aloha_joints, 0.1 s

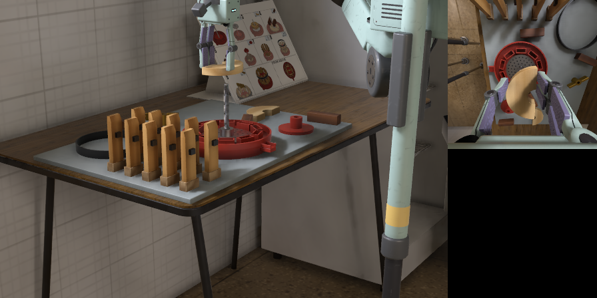R joints 39 111 -68 110 -63 102 -25, 612 152 225, 1 0 -100, 98 21 1, 53. Torso joints 571. Camera -679 1269 554, 72 -63 -30, -66 -75 -1
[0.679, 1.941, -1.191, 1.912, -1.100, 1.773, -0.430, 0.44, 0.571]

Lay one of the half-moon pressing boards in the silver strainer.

[0.702, 1.912, -1.211, 2.042, -1.103, 1.716, -0.335, 0.36, 0.570]
